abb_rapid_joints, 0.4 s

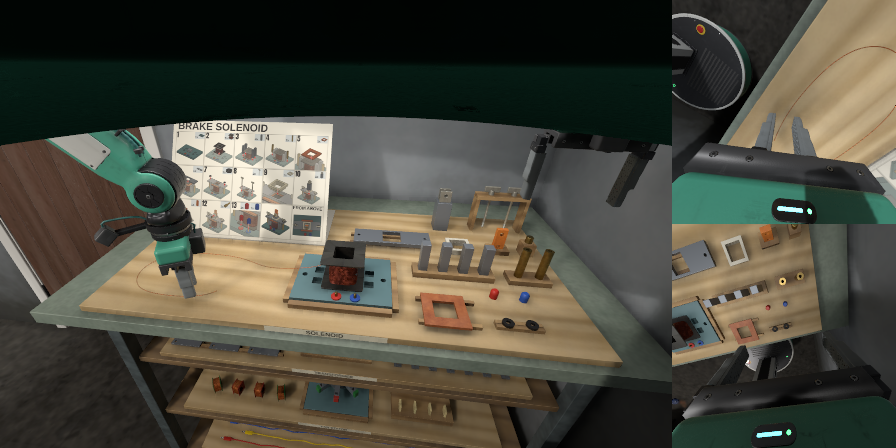R joints 21 29 -20 108 37 -115 29, 523 -284 254, 0 0 -100, 0 -100 0, 110. L joints 71 51 -131 100 58 -40 -170, 419 344 48, 0 0 -100, 85 52 0, 25. Torso joints 945. Base. Camera 37 -23 448, 85 18 -50, 20 -98 0
T_ROB_R: MoveAbsJ [20.9,28.9,-19.9,108.0,37.1,-115.2,28.6], vmax, fine, tool0;
T_ROB_R: g_MoveTo 110.0;
T_ROB_L: MoveAbsJ [70.9,51.3,-130.6,100.0,57.8,-40.5,-169.8], vmax, fine, tool0;
T_ROB_L: g_MoveTo 25.0;
Set_torso [944.7];
Set_base [0.0,0.0,0.0];

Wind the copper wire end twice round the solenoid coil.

T_ROB_L: MoveAbsJ [70.2,50.6,-130.5,98.6,58.1,-39.8,-170.1], vmax, fine, tool0;
